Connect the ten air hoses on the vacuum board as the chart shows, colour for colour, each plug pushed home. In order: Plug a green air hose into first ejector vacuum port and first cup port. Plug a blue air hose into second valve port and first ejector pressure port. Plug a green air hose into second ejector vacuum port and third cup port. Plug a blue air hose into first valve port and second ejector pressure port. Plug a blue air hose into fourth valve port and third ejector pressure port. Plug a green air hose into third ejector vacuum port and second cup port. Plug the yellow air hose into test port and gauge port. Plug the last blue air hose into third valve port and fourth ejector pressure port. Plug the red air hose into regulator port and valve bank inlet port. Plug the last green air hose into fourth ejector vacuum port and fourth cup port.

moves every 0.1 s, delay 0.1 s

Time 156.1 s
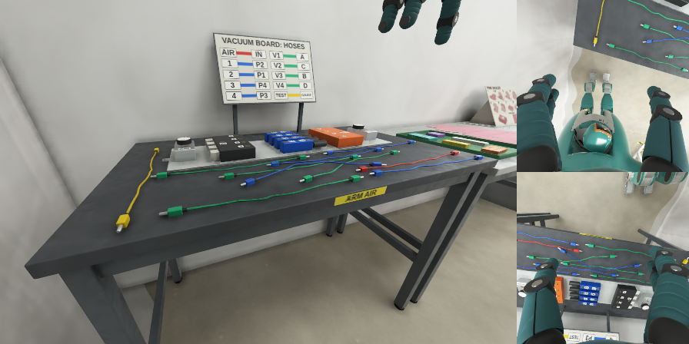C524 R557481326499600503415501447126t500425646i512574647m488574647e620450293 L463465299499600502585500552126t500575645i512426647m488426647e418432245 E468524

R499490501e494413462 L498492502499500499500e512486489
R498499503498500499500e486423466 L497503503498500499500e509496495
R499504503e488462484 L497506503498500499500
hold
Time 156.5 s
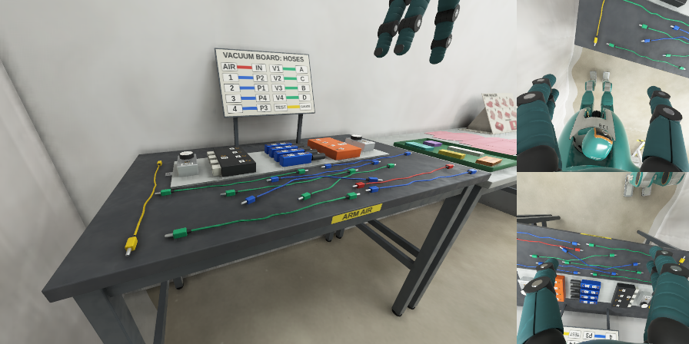C524 R558489326501600500415501447126t500425646i512574647m488574647e616429281 L462474300500600499585500552126t500575645i512426647m488426647e422438242 E468524

hold
L502495499
E501500
L500499499 E516502
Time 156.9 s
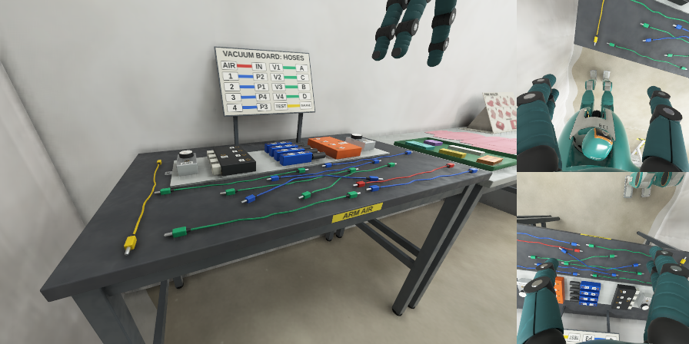C524 R557488327500600500415500447126t500425646i512574647m488574647e616430281 L463473300500600499585500552126t500575645i512426647m488426647e421437242 E468524

E545506
E577510
E599513
E603513
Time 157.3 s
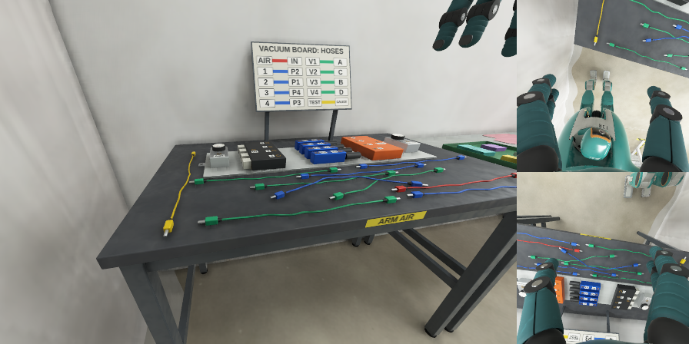C526 R581487309500600500404500471126t500425646i512574647m488574647e627429250 L483472307500600499596500529126t500575645i512426647m488426647e428436262 E483526

E585511
E554507
hold
hold
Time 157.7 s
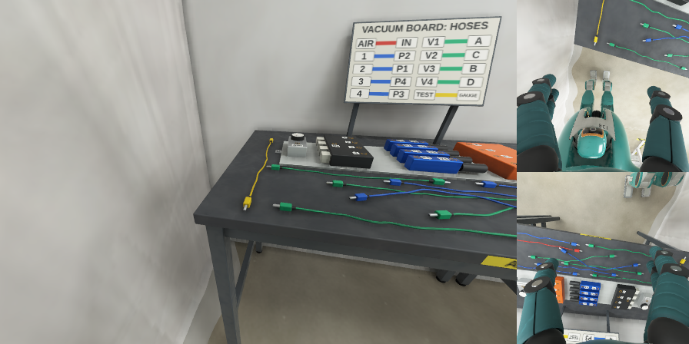C528 R601486282500600500400500500126t500425646i512574647m488574647e628428212 L507471309500600499600500500126t500575645i512426647m488426647e442435281 E499529

hold
hold
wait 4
R501501499
R503503499500498501500e504505498
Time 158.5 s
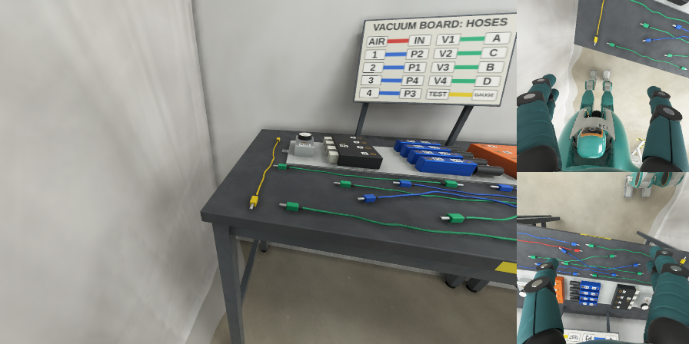C528 R602486280500600500400500501126t500425646i512574647m488574647e628429210 L508471309500600499600500498126t500575645i512426647m488426647e442435282 E500529

R504504498500496501500e505507497
R504505498500495501500e505507497
R504508497500495502500e506510498
R504509497500493503500
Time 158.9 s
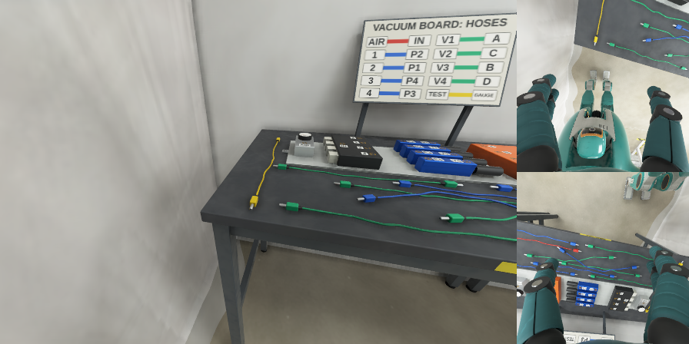C528 R604488280499600500400499495126t500425646i512574647m488574647e630431210 L508471309500600499600500499126t500575645i512426647m488426647e442436282 E500529

R503511498499491503500
R502513499499490502500
R500514499499488503500e507516502
R497516500499486503500e508520505
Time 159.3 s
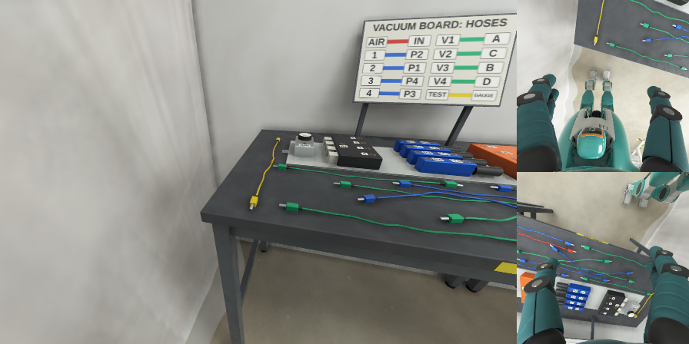C528 R604494279495600498402494481126t500425646i512574647m488574647e633438210 L508471309500600499600500499126t500575645i512426647m488426647e442436282 E500529

R494518501499484503500e509521508
R490519502499482503500e507520513
R486517504499480503500e505519515
R483517504499478503500e504520518
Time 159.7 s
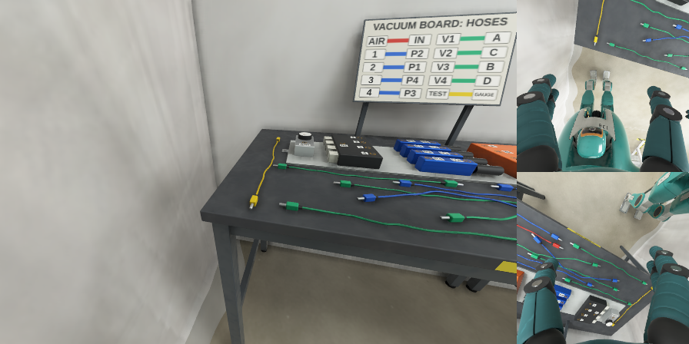C528 R601501279491599495410489458126t500425646i512574647m488574647e636446213 L508471309500600500600500498126t500575645i512426647m488426647e442435282 E500529

R480519505498476502500e502518523
R478515507499475501500e498514526 Le500498499
R475515506499474500500e496512528
R475513505499473499500e493509530
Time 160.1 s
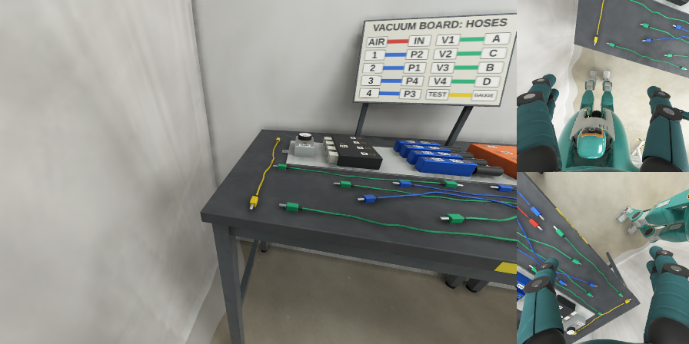C528 R591509282492599488435486425126t500425646i512574647m488574647e636455226 L508471309500600499600500499126t500575645i512426647m488426647e442435282 E500529

R475509506499472498500e491506531
R475508506499472497500e489501531
R477506505499473496500e487497530
R479504504499473495500e485494529
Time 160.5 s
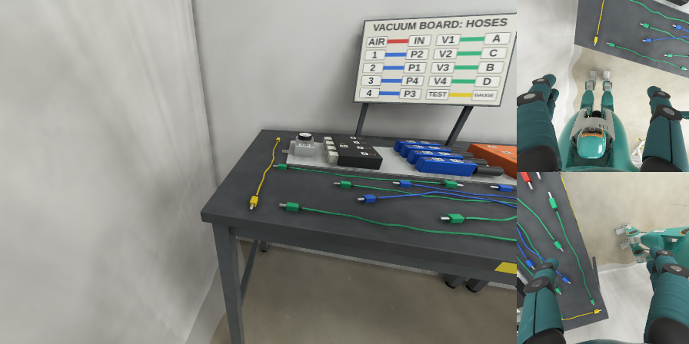C528 R582512284501599485466486407126t500425646i512574647m488574647e633456236 L508471309500600499600500499126t500575645i512426647m488426647e442435282 E500529

R482503504499474494500e484491527
R484500504499475493500e483488525
R487499503499477492500e482487523
R489497503500479492500e482485519
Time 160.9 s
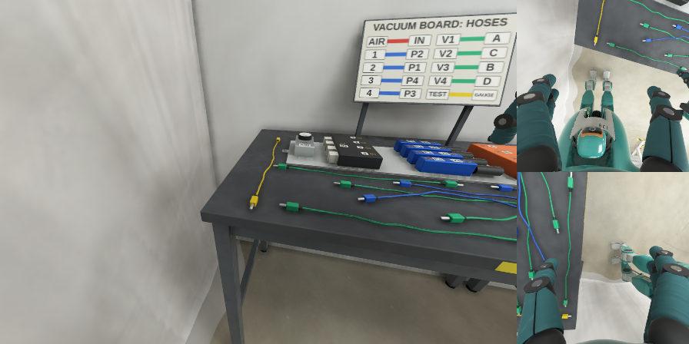C528 R575513286516598486502486401126t500425646i512574647m488574647e626453248 L508471309500600499600500498126t500575645i512426647m488426647e442435282 E500529

R492496504500481492500e482485517
R494496504499482492500e484485515
R496497503499485492500e485486513
R497495502499487493500e487487509
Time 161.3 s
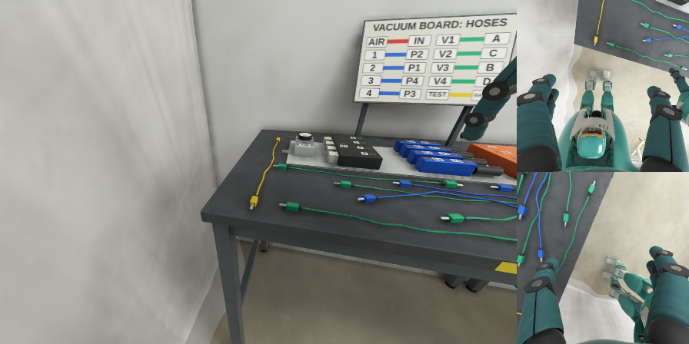C528 R572511288533594493530482406126t500425646i512574647m488574647e617445257 L508471309500600499600500499126t500575645i512426647m488426647e442435282 E500529

R498495502499490494500e489488506
R499496502500492495500e491491505
R500498501500494496500e494494504
R500499501
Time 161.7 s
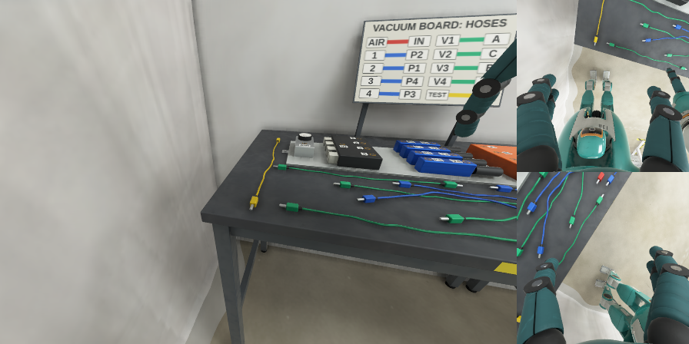C528 R571509289541591497540479411126t500425646i512574647m488574647e613441260 L508471309500600499600500499126t500575645i512426647m488426647e442435282 E500529

R500499501500499499500
hold
hold
hold
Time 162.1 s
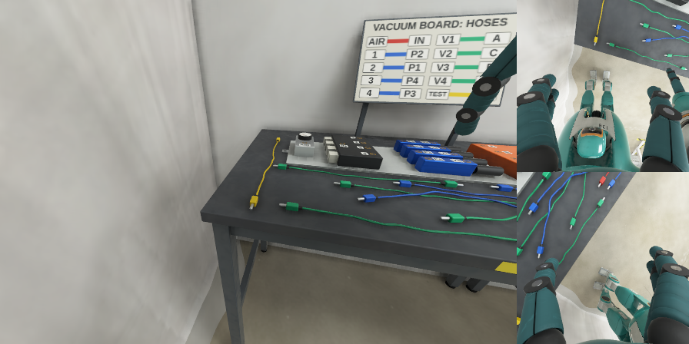C528 R571509289542591497540478411126t500425646i512574647m488574647e613441260 L508471309500600499600500498126t500575645i512426647m488426647e442435282 E500529

R502502500t500502500i500499500m500499500 L509513513505497503500t500498500i500502500m500502500e511496498
R504505499t500510500i500490500m500490500 L518526524510493505500t500490500i500510500m500510500e524498498
R507507498t500512500i500488500m500488500 L521533524510491506500t500488500i500512500m500512500
R507507497t500510499i500489499m500489499 L518535516508489506500t500489500i500511500m500511500
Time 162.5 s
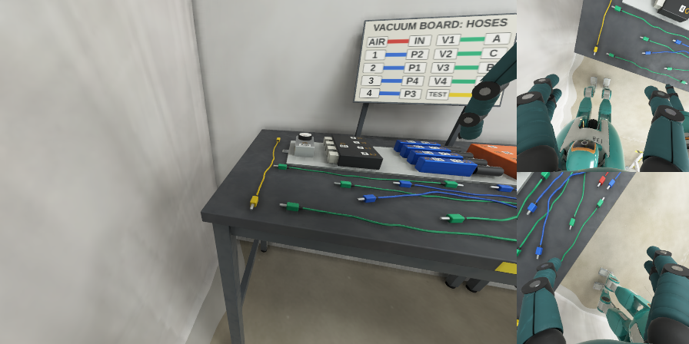C528 R572511289542591497540478411118t500432646i512567647m488567647e614441260 L513478315494600508600505505118t500569646i512433647m488433647e447435281 E500529

R507509497t500508499i500490499m500490499 L506535496503488502500t500492500i500511500m500511500
R507508497t500506500i500489500m500489500 L496529478498489498500t500494500i500511500m500511500
R504505498t500506500i500488500m500488500 L493516480497493497500t500495500i500511500m500511500
Rt500506500i500488500m500487500 Lt500494500i500511500m500511500
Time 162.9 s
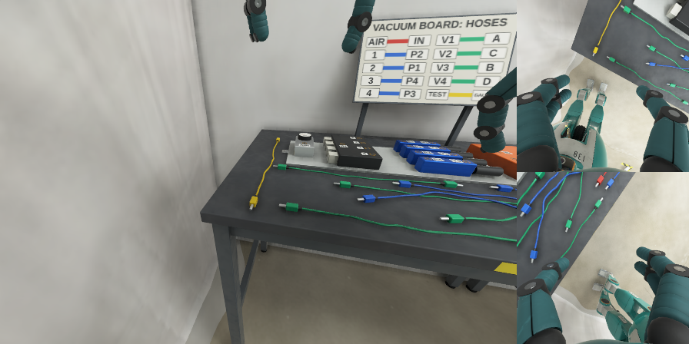C528 R575514288542591497540478411094t500442646i512553647m488553647e616443258 L514492312491599509597507521094t500558646i512447647m488447647e450440283 E500529

Rt500507500i500488500m500488500 Lt500493500i500511500m500511500
Rt500508500i500488500m500488500 Lt500492500i500511500m500511500
Rt500509500i500488500m500488500 Lt500491500i500512500m500512500
Rt500509500i500488500m500488500 Lt500491500i500512500m500512500
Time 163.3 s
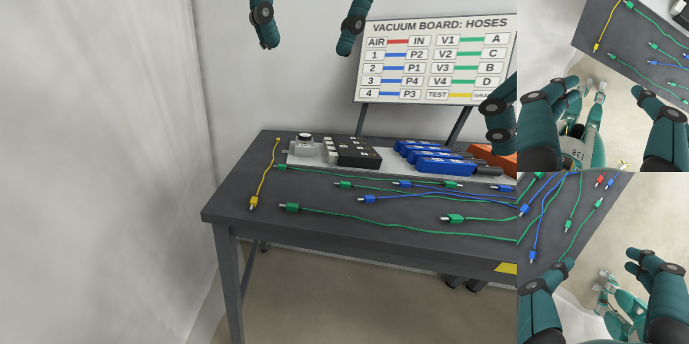C528 R576514288542591497540478411071t500451646i512539647m488538647e616443257 L514492311492599508597507522072t500550646i512460647m488460647e448441283 E500529

Rt500509500i500488500m500488500 Lt500491500i500512500m500512500
Rt500509500i500488500m500488500 Lt500491500i500512500m500512500 B502497497
Rt500512500i500489500m500489500 Lt500489500i500512500m500512500 B506490491
R501500501t500512500i500495500m500495500 Lt500488500i500506500m500506500 B511483483
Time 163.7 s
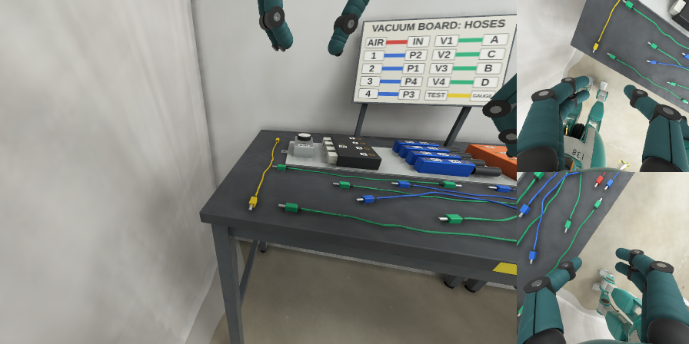C528 R576514288542591497540478411045t500462646i512524647m488524647e616443258 L514492311492599508597506522047t500538646i512474647m488474647e448441283 E500529

Rt500512500i500496500m500496500 Lt500487499i500505499m500505499 B515476477
Rt500512500 Lt500490499i500501499m500501499 B518471472
Rt500507498i500493498m500493498 Lt500493498i500508498m500508498 B520467469
Rt500502500i500499500m500499500 Lt500498500i500501500m500501500 B520466468
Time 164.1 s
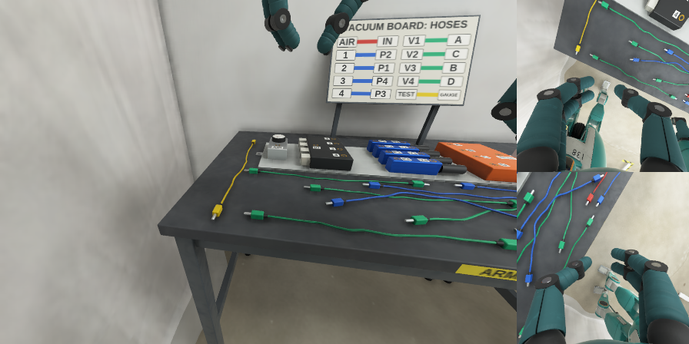C528 R576514288542591497540478411025t500477646i512519647m488519647e614443258 L514492311492599508597506522027t500524645i512480646m488480646e445441281 E500529

Rt500505498i500496499m500497499 Lt500496499i500502500m500502500 B520467469
Rt500513496i500492497m500492497 Lt500486495i500508497m500508497 B518469471
Rt500501500i500501500m500501500 Lt500499500i500499500m500499500 B516473474
Rt500497502i500505501m500505501 L499500499t500495499i500504499m500504499 B513479479
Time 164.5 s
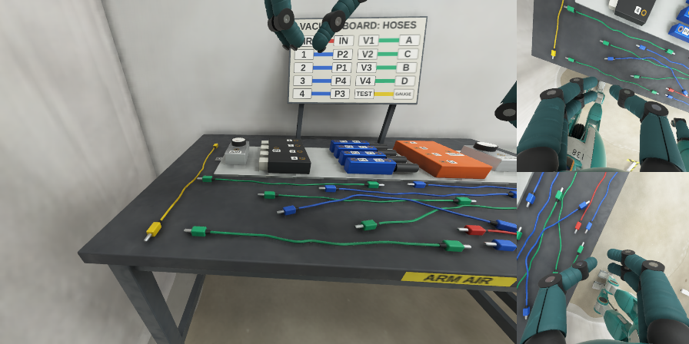C528 R575514288542591497541478411010t500486643i512513644m488513644e614443257 L514492311491599508597507522011t500515642i512486645m488486645e445440281 E500529

Ri500506502 Lt500505503i500494502m500494502 B509486486
B504493493
Rm500501501
hold
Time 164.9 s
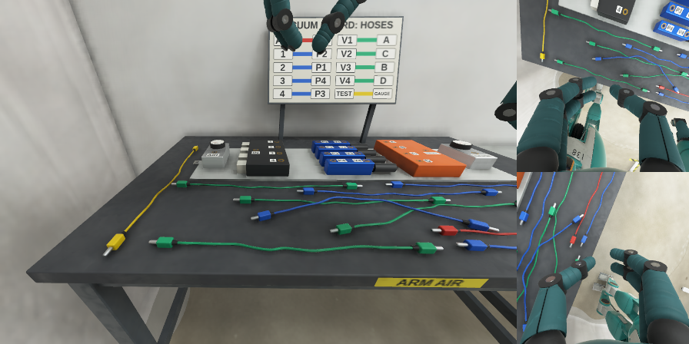C528 R575514288542591497541478411021t500481645i512518646m488519646e616443257 L514492311491599508597507522020t500519645i512482646m488482646e448441283 E500529

hold
hold
hold
hold
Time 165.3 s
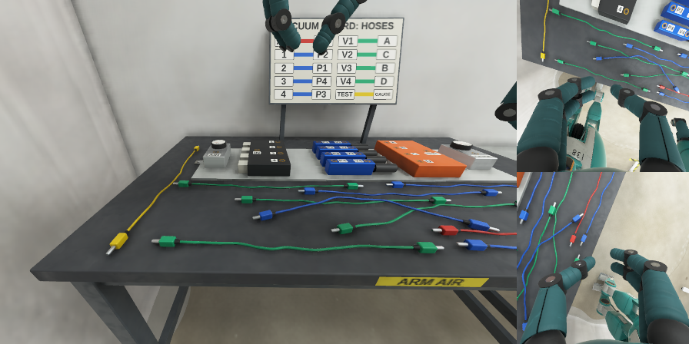C528 R575514288542591497540478411021t500480645i512518646m488519647e616443257 L514492311492599508597507522021t500520645i512481646m488481646e448441283 E500529

hold
R493505499 L486515492501492501500
R487511499 L472530485502485502500
R484514498 L465537483501482502500
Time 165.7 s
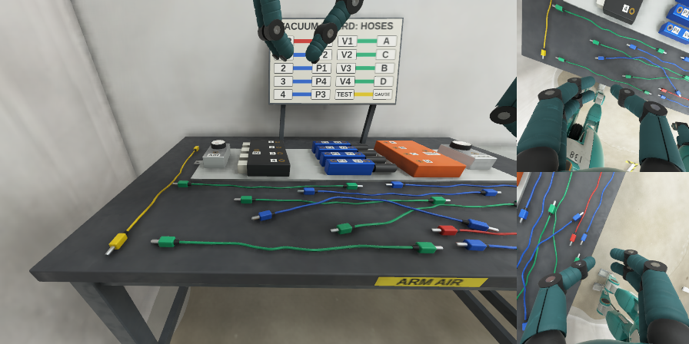C528 R573517287542591497540478411021t500480645i512518646m488519647e614444260 L508498308489599508594508532021t500520645i512481646m488481646e442443284 E500529

R484513499 L466535483501481502500
R485514498 L466535482501481502500
R485514498 L467536482501481502500
R485513498 L466536483501481503500
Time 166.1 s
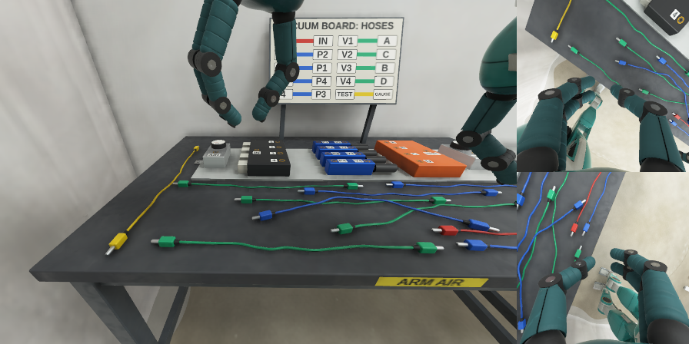C528 R566523287542591497540478411021t500480645i512518646m488519647e609447266 L493514300484599507581509558021t500520645i512481646m488481646e429448285 E500529

R484513499 L466535483500482503500
R484513499 L466535483500482503500
R484513499 L466536483500481503500
R484513499 L467535483500481502500
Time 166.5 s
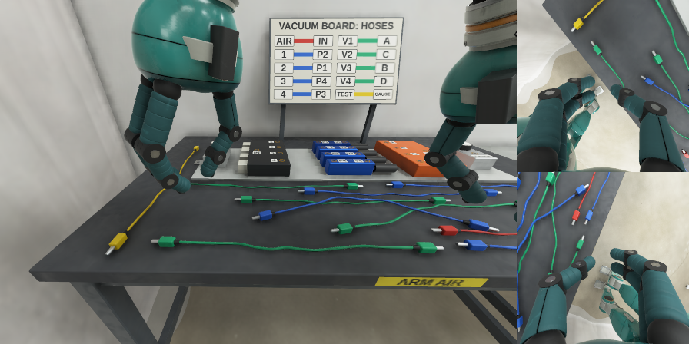C528 R559528286542591497541478411021t500480645i512518646m488519647e603451271 L478529293479598502562512578021t500520645i512481646m488481646e418455284 E500529

R486512499 L470532484500483502500
R491508499 L480520490500490502500
L493507496
hold
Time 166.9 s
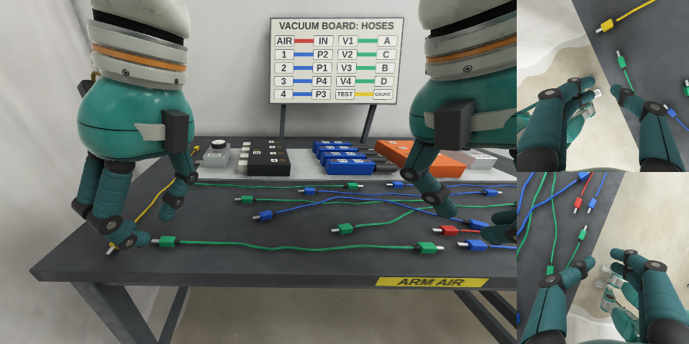C528 R555531286542591497541478411021t500480645i512518646m488519647e600453274 L470538288477597499548513587021t500520645i512481646m488481646e412459282 E500529

hold
L499503507500500507500
L497506513500501515500
L497507514500502519500
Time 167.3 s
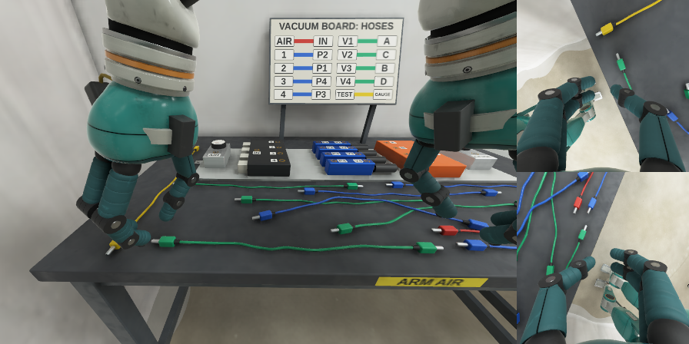C528 R555532286542591497541478411021t500480645i512518646m488519647e600453274 L469539290470595499547516587021t500520645i512481646m488481646e414460283 E500529

L498507514501502519500
L497508514501501519500e538503507
L497509514501501518500e541500505
L497511513501501518500e543500503
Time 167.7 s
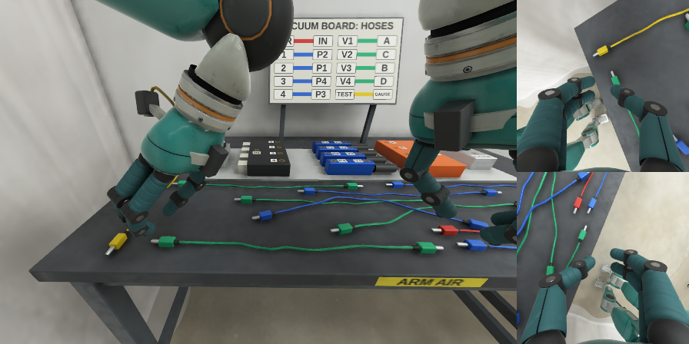C528 R555532286542591497541478411021t500480645i512518646m488519647e600453274 L467542297442581501542530586021t500520645i512481646m488481646e435461287 E500529

L497512513501501517500e541503501
L498508508501501511500e526503500
hold
L499500500
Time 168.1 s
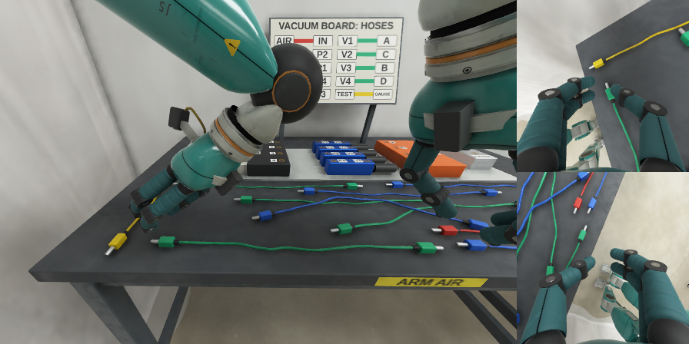C528 R555532286542591497541478411021t500480645i512518646m488519647e600453274 L466545300429570502538535585021t500520645i512481646m488481646e446462287 E500529

hold
L500502500
L500510500500501500500
L500518500
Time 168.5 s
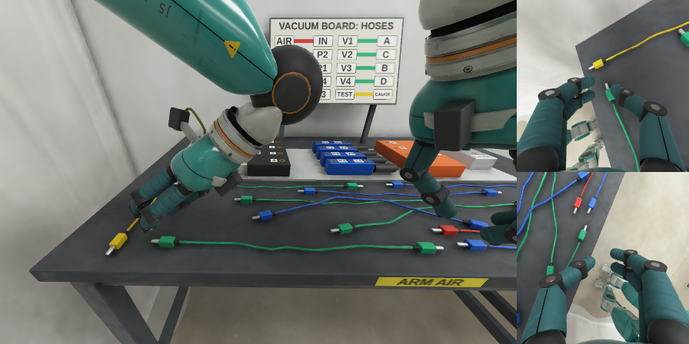C528 R555532286542591497541478411021t500480645i512518646m488519647e600453274 L466546301429571503538535586021t500520645i512481646m488481646e446462287 E500529

L500522500500501500500
L500521500
L500518500500501500500
L500514500t500496500i500504500m500504500
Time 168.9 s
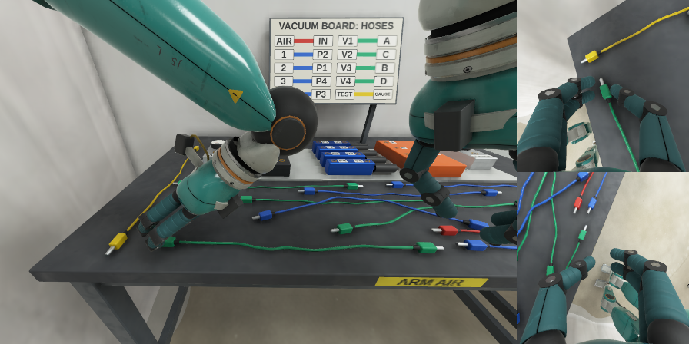C528 R555532286542591497541478411021t500480645i512518646m488519647e600453274 L466555300429570503539535585021t500520645i512481646m488481646e448468287 E500529

L500509500t500495500
L500505500i500505500m500505500
L500505499t500497501i500505500m500505500
Lt500498501i500505500m500505500
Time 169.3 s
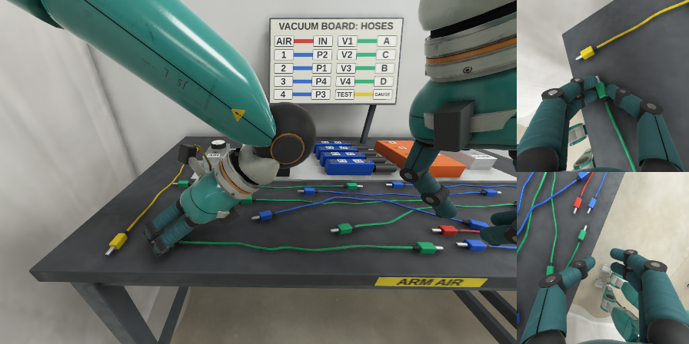C528 R555532286542591497541478411021t500480645i512518646m488519647e600453274 L466558301429570504540535585009t500512644i512486646m488486647e449471287 E500529

L499504498t500503501i500505500m500501500
L499504498i500505500m500500499
Li500505500
Li500505500
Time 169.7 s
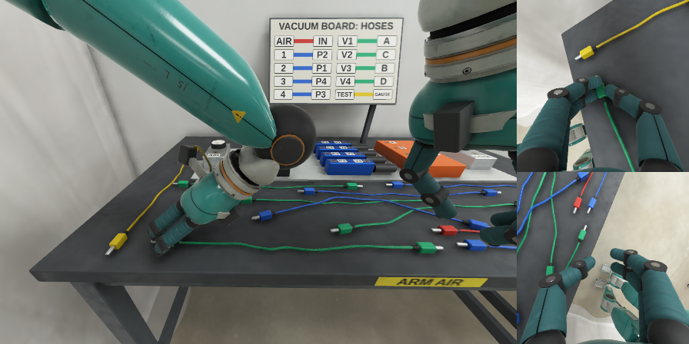C528 R555532286542591497541478411021t500480645i512518646m488519647e600454274 L466558301429570505540535585006t500511644i512491647m488485647e449471287 E500529

Lt500498500i500504499m500505499
Lt500486493i500513493m500514494
Lt500475485i500522487m500523489
Lt500472483i500525486m500524488
Lt500474484i500519490m500524488
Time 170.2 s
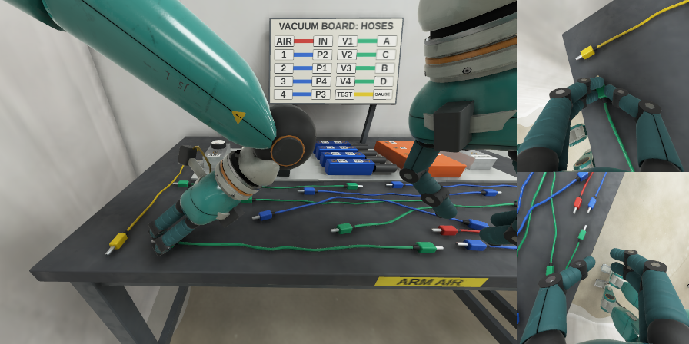C528 R555532286542591497541478411021t500480645i512518646m488519647e600453274 L466558301429570504539535585000t500509643i512496644m488488646e449471287 E500529

Lt500477486i500513492m500526487
R502503503500500498500 L500497498500500497500i500513492m500527487
R504507508500501494500 L501489498499500493500
R506510511499501492500 L502484500499500489500
